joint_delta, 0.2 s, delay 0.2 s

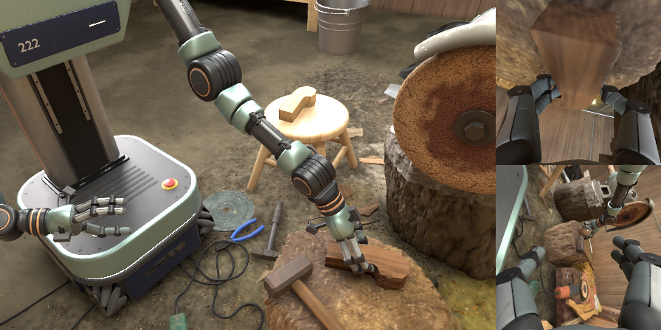R joints -46 6 105 107 -50 -105, 258 -84 357, 61 77 -19, 33 -2 94, 102, tips 0 -60 145, 12 59 147, -12 59 147. L joints 35 -2 34 -15 -35 -53, 697 238 258, 58 11 -81, -40 90 -16, 47, tips 0 34 145, 12 -29 146, -12 -31 147. Torso joints 284. Camera 850 -280 950, -53 55 -64, 75 66 -5

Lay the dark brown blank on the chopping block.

R499500501500500500501t500500500i500500500m500500500 L395494751533356448529t500516500i500482500m500483500
